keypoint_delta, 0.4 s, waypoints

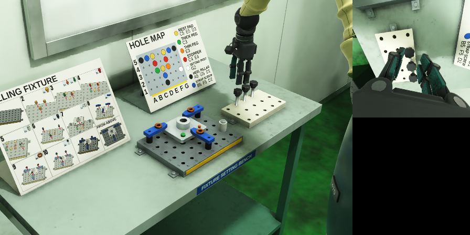R 262 771 1551, -1 100 0, -35 0 94, 40. Camera 913, 2 53 85, 100 -3 0

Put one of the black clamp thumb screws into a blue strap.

R533520524512500506494500498
